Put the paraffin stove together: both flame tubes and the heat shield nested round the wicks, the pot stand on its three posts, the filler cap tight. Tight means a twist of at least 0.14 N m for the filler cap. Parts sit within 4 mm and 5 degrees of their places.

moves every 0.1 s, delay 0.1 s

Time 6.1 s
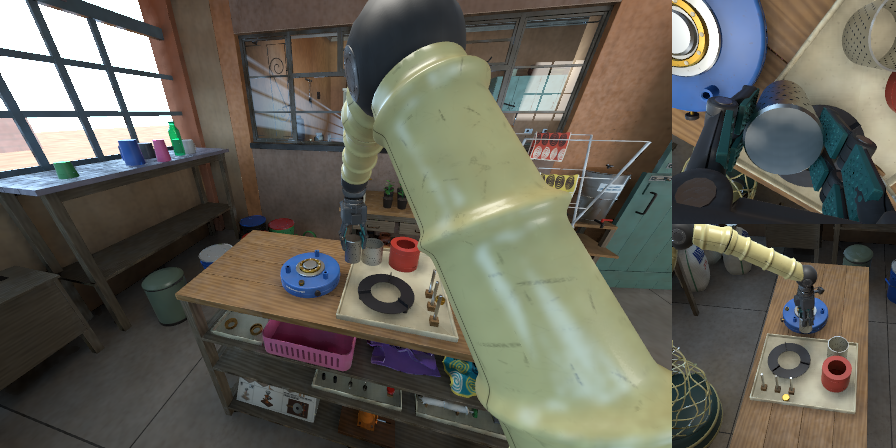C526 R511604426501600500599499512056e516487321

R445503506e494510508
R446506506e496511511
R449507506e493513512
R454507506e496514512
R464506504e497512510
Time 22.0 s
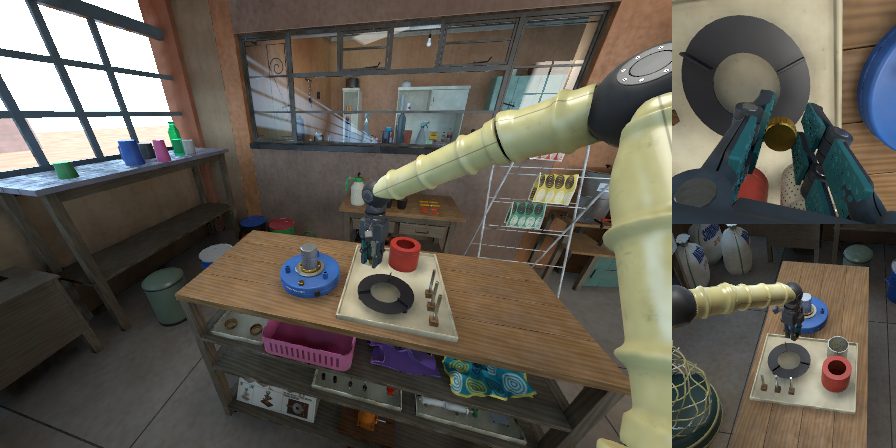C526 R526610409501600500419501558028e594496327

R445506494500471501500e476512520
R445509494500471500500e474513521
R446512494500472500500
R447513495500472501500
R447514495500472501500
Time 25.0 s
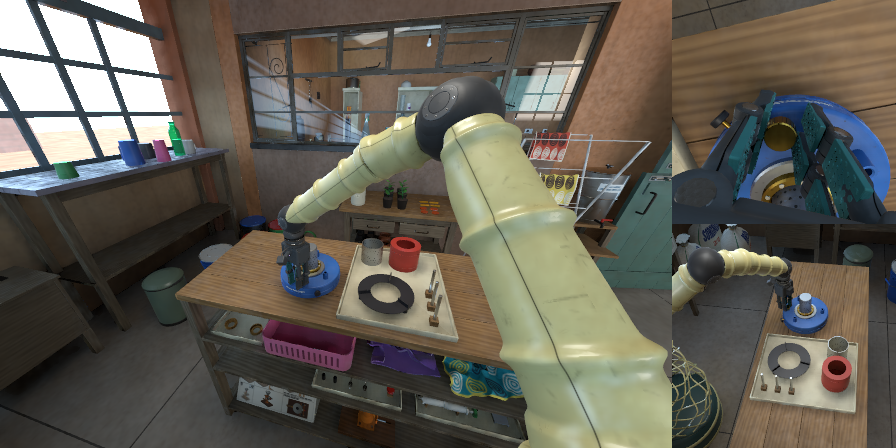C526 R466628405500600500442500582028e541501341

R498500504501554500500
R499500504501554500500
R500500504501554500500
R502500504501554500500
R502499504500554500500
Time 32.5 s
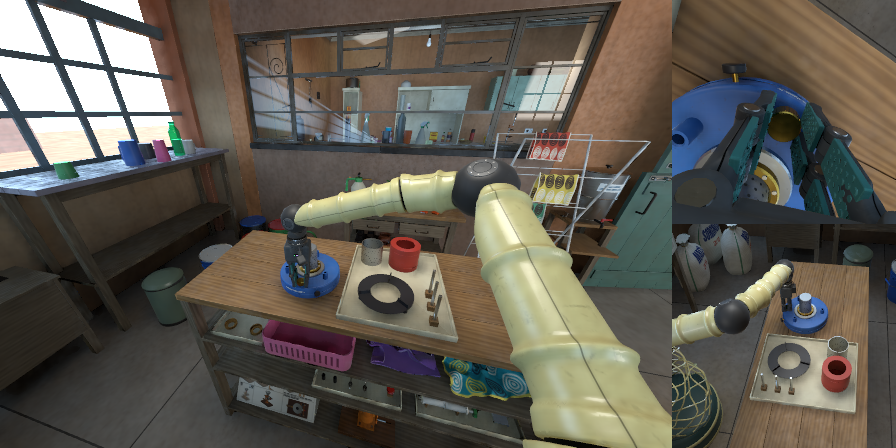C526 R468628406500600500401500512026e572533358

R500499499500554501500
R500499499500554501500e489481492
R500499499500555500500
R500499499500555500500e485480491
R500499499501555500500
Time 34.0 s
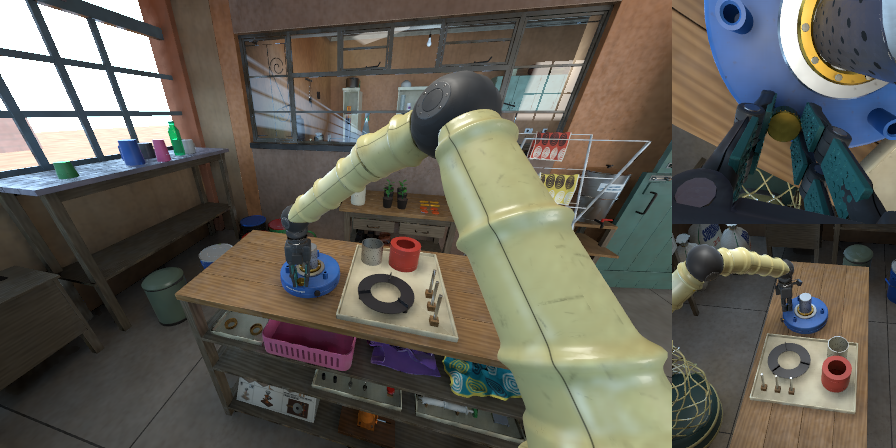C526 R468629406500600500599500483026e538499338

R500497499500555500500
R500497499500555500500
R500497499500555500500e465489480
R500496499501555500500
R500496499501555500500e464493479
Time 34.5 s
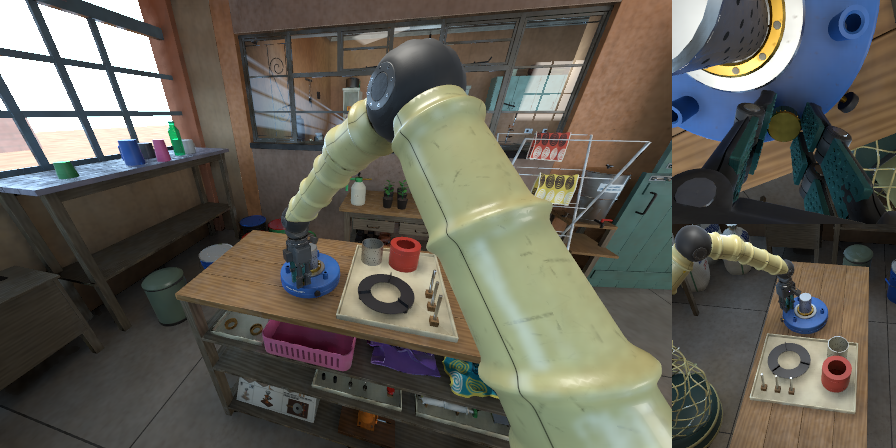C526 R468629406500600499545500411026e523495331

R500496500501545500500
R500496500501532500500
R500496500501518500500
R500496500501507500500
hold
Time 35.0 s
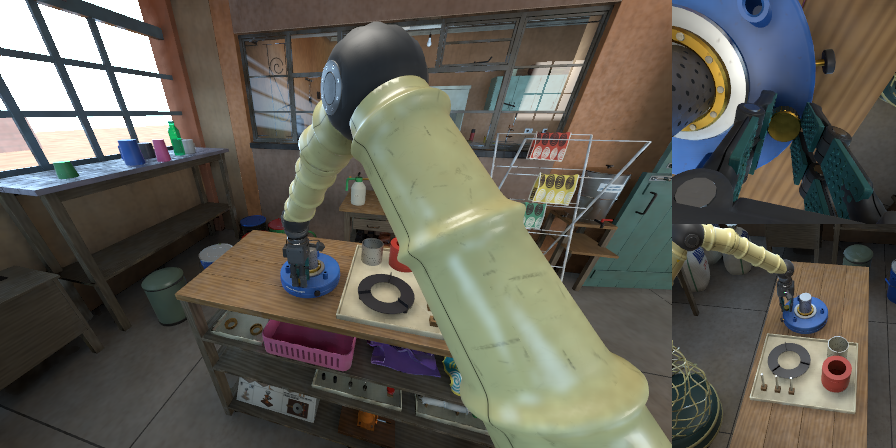C526 R468629406500600499484499401026e509494324

hold
R500496500501500500515
R500496500501500500514
hold
hold
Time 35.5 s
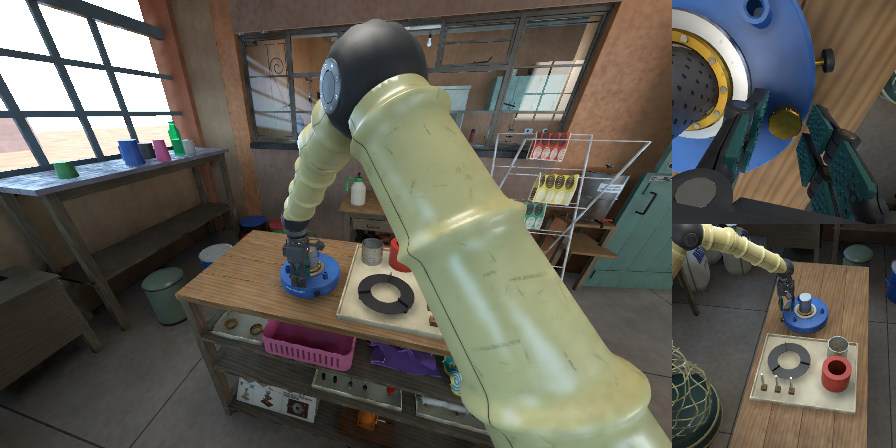C526 R468628406500600500484500401041e509493324

R500502499500495499500
R500501499500479499500
R500500499499464500500e527502514
R501500500499454500500
R501501501500450500500
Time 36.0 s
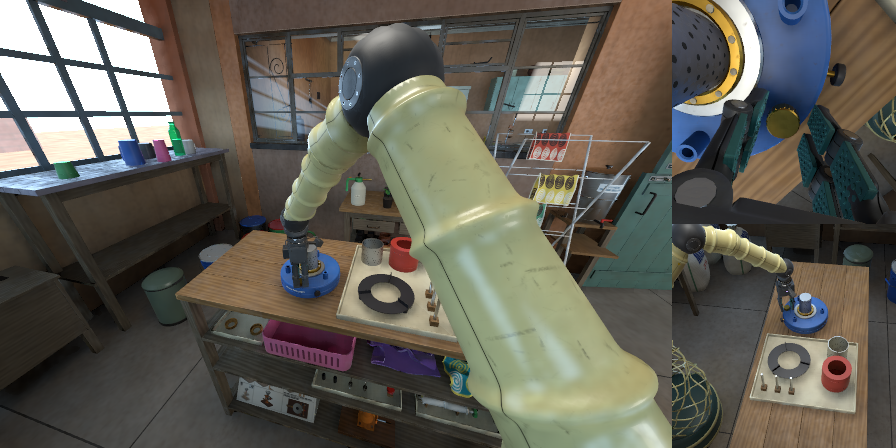C526 R468628406500600500531500405040e518494328

R499500500500449500500e535506519
R499500499500448499500
R500500500500448499500e534511518
R500501499500449500500
R500500500499449500500
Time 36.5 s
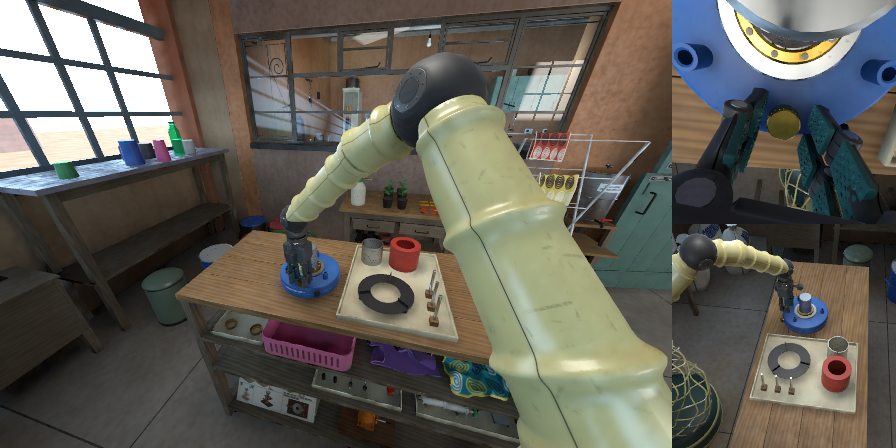C526 R468628406500600500596500472040e536498338

R500500500499449500500
R500501500500449500500e530517517
R500501499500449500500
R500500499500448499500e527519515
R499500499500448499500
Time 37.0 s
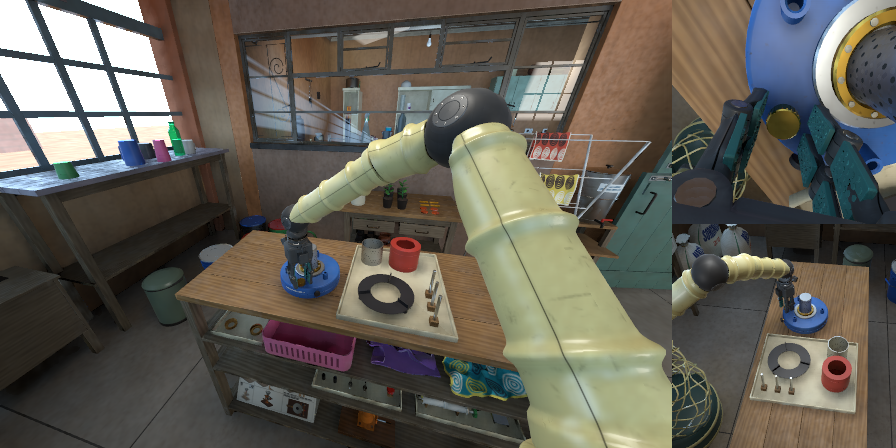C526 R468629406500600500583500556040e549506344

R499500500500449500500
R500500500500449500500e522521512
R500500500500449500500
R500501500500449500500e518522511
R499501499500448499500
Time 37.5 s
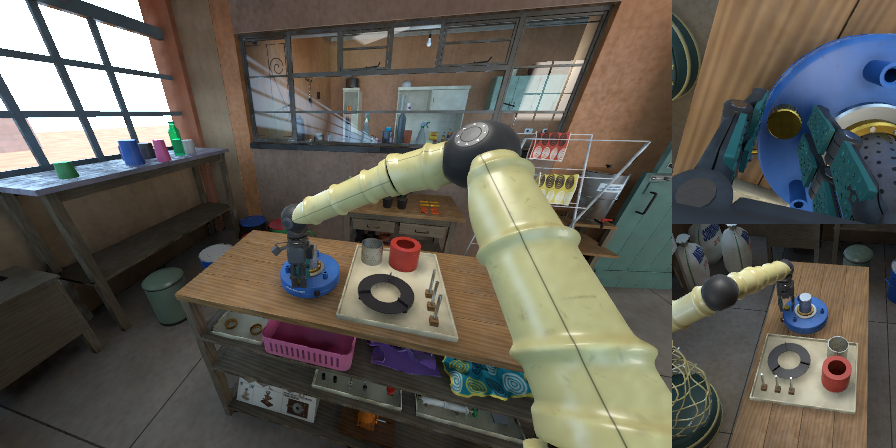C526 R468628406500600500501500600040e561516351

R500500499500448499500e515520510
R500499500500448500500
R500500500499449500500e513520508
R499501500500449499500
R499501500500449500500e510519507
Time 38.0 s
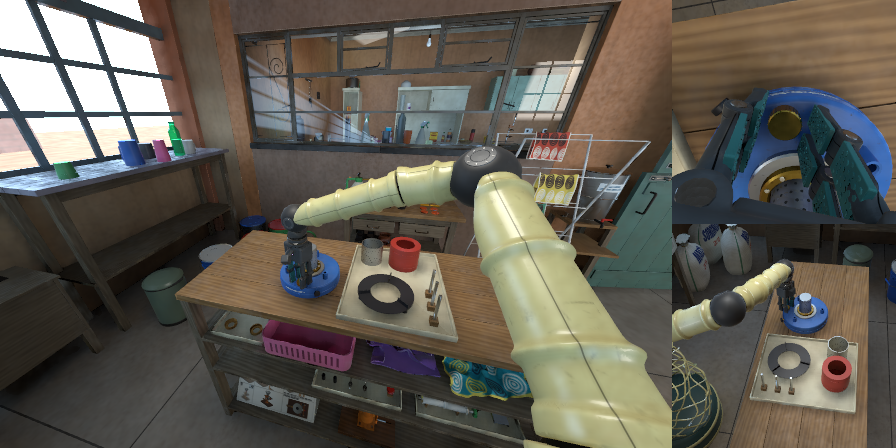C526 R468628406500600500418500557040e569527356

R499499499500448500500
R501500499500448500500e509518506
R500500500500448499500
R500501500500451499500e507516505
R499500500500458500500
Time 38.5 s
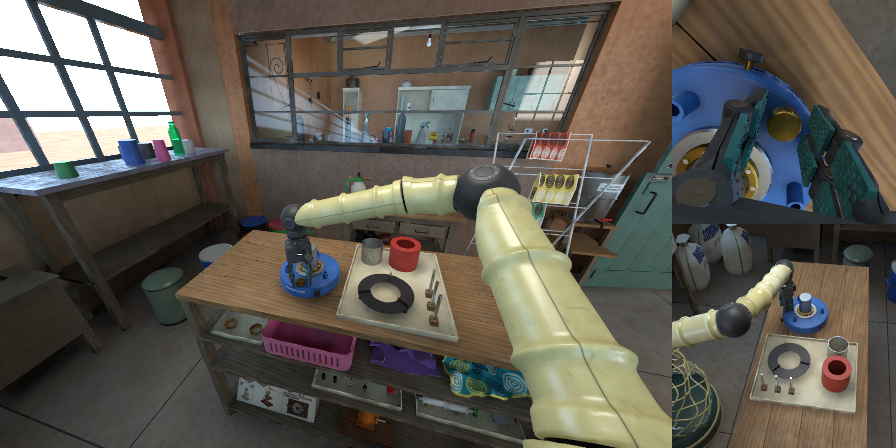C526 R468628406500600500407500464040e574536359

R500500499499468500500
R500499500500479500500e503507502
R499500500500488500500
hold
hold
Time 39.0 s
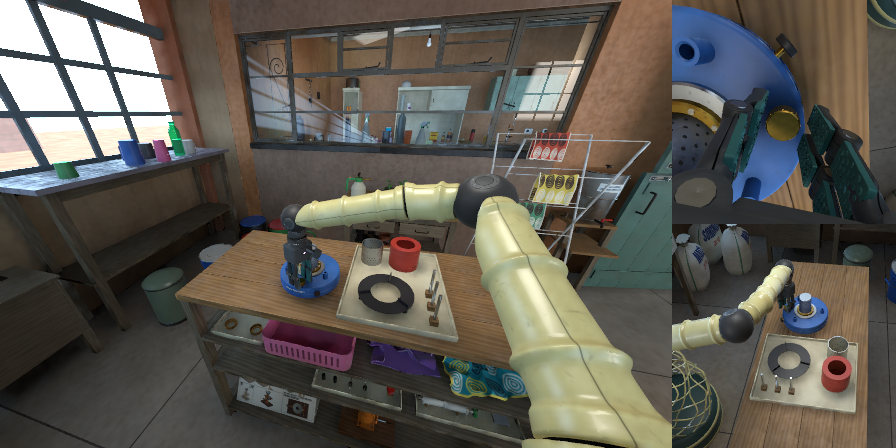C526 R468628406500600500432500427040e576541360

R500499499500500500478
hold
R500500500
hold
R499500499500501500500
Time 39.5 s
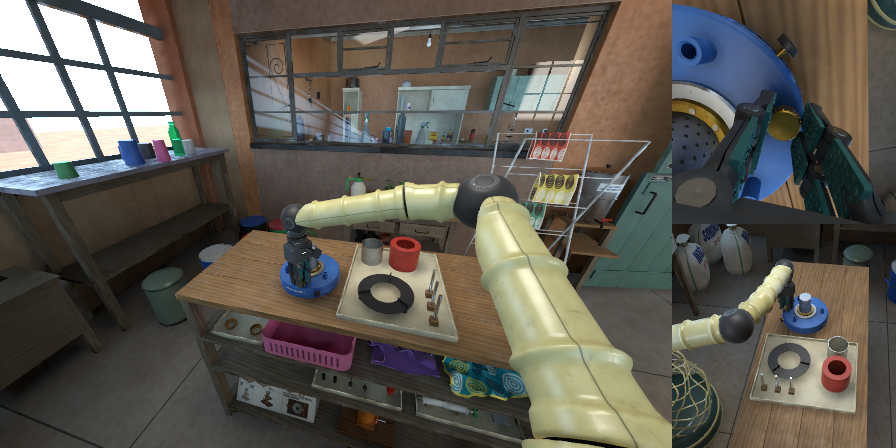C526 R468628406500600500432500427027e576541360

R500500499500511500500
R500500499500524500500
R500500499500538500500e496490497
R500500499500547500500
R500500500500552500500e493486496
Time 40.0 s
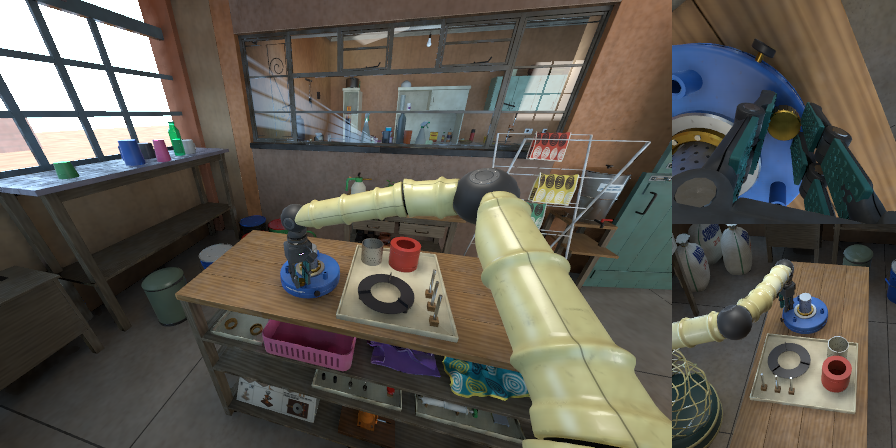C526 R468628406500600500408500461026e575538360

R500500499500553500500
R500500500500553500500e492483494
R500500500500552500500
R500500500501553500500e491483493
R500500499501554500500
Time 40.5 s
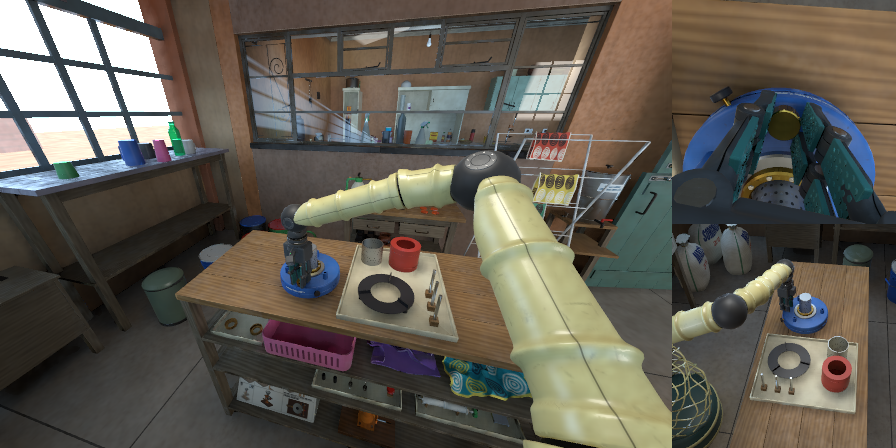C526 R468628406500600500417500556026e570529357

R500500500500555500500
R500499500500555500500e486479491
R500499499501555500500
R501499499500555500500e484479490
R501499499500555500500
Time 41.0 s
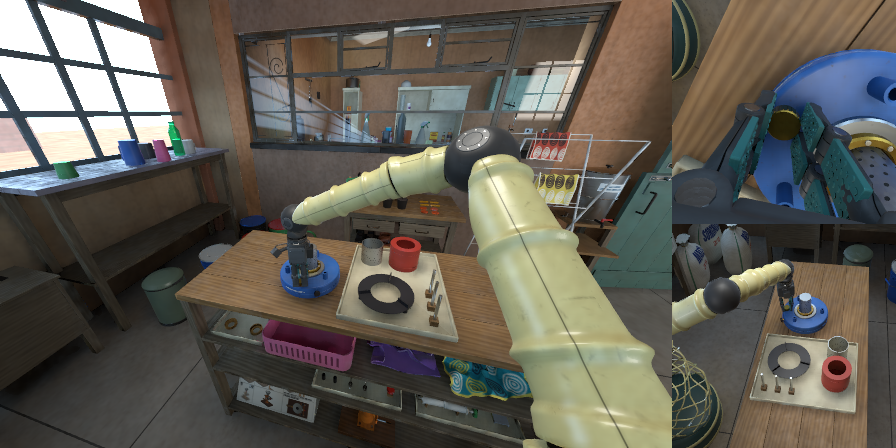C526 R468628406500600500505500600026e563519352

R501499499500555500500e479478487
R500499499500555500500
R500499500500555500500e475479486
R500498500500555499500
R501498500500555500500e472481484
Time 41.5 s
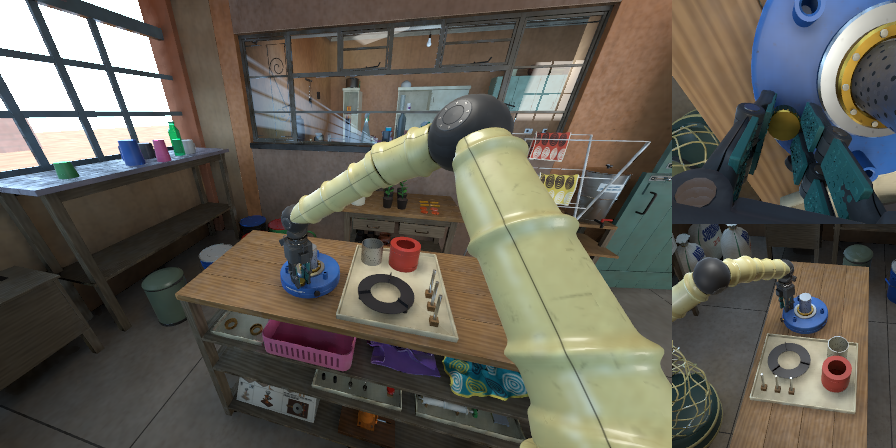C526 R468629406499600500588501547026e551507346

R501498500500555500500
R501498500500555500500e469483482
R500498500500555500500
R500497500500555500500e466485481
R500497500501555499500
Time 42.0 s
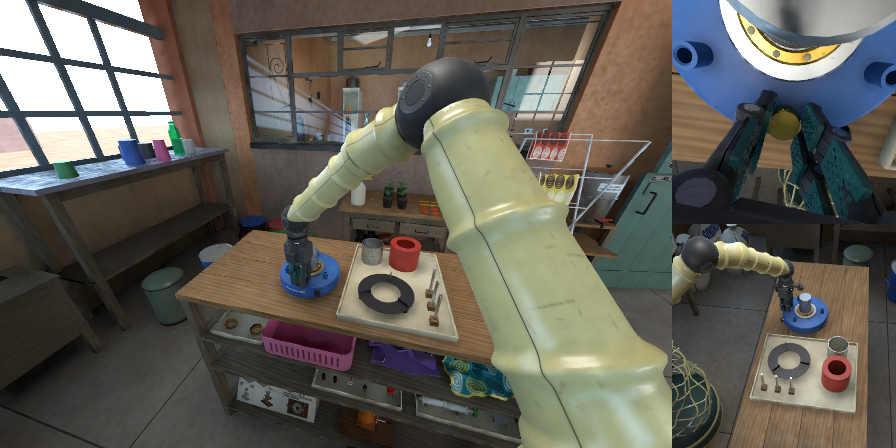C526 R468629406499600499579500439026e531497335

R501497500501555499500e464489480
R500497500501549500500
R501497500500537500500
R501497500500524500500
hold
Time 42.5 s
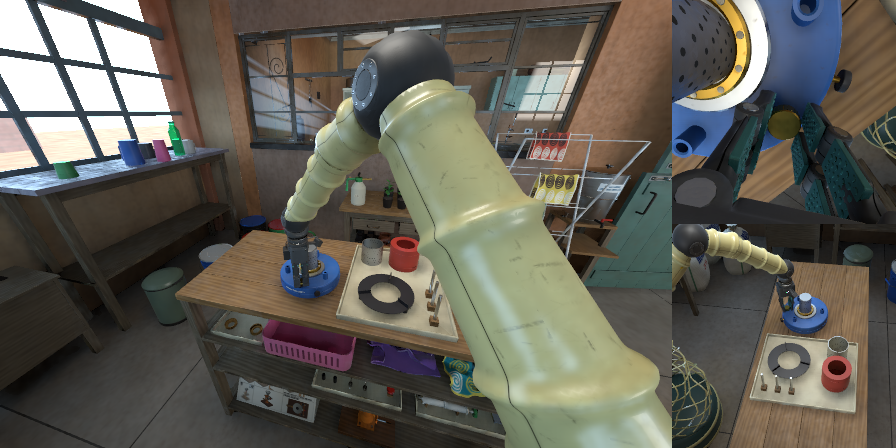C526 R468629406499600499518499402027e519494329

hold
hold
R501497500500500499515
hold
hold
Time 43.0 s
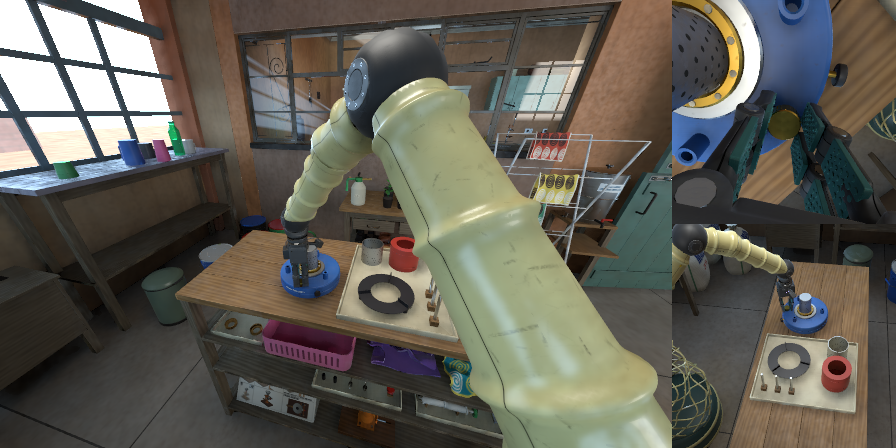C526 R468628406500600500512500401041e516493327

hold
R499501500500500500500
hold
hold
hold
R500488500
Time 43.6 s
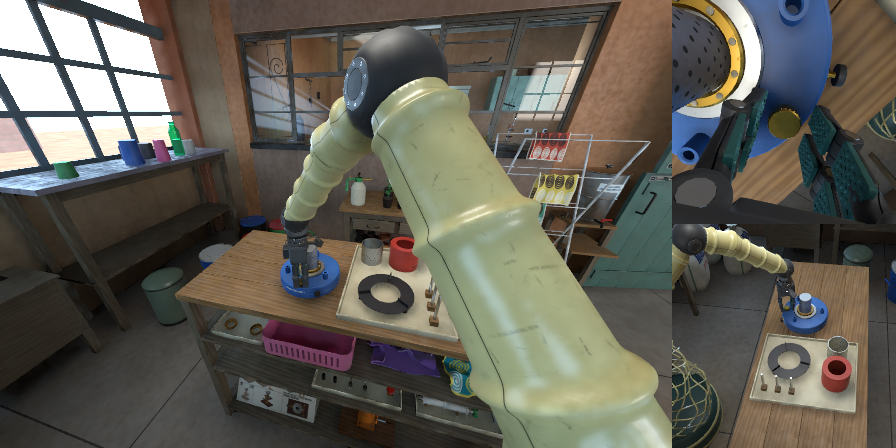C526 R468628406500600500512500401042e516494327

R500475500
R500460499e510483486
R502453500500499500506e514481484
R509450507500493500500e520482488
R517455513500486500512e528488496
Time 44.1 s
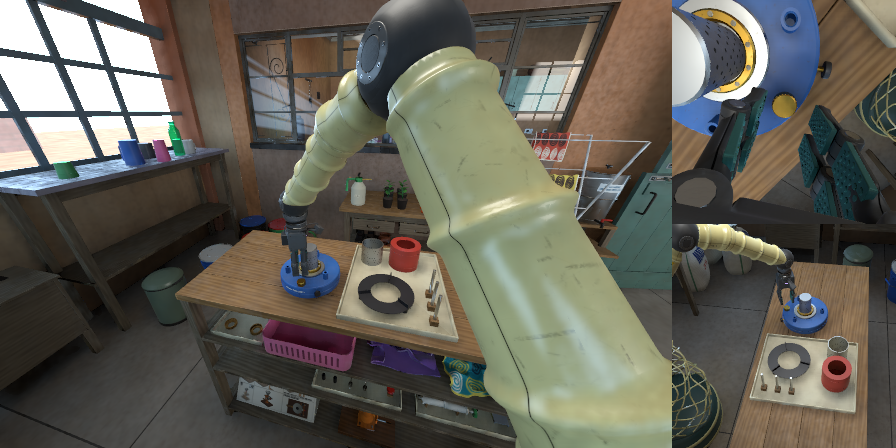C526 R469613406500600500513500401047e520487322

R528469521500477500500e539497509
R538484528499469499513e546507520
R543498532499465499500
R543507533500464500514
R543509533500464500500
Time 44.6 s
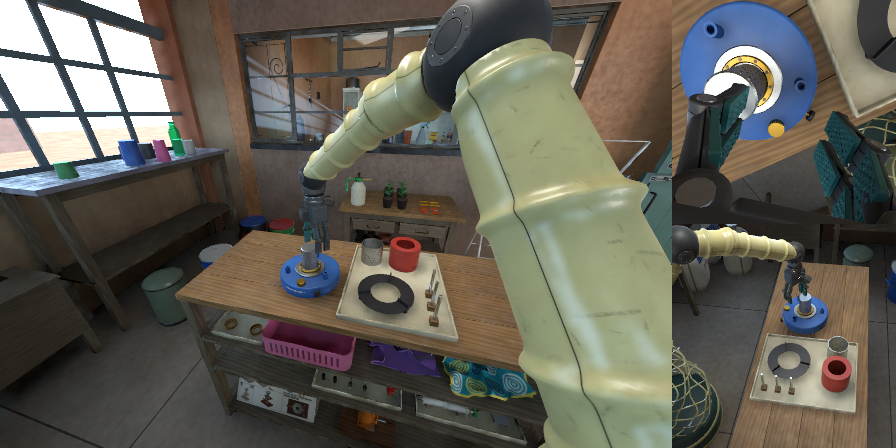C526 R484599418500600500556500417072e541487327

R543509532500465499514
R543509532500465499500e542527523
R542510532500464499509
R543512532500464500500
R542513532500465500504
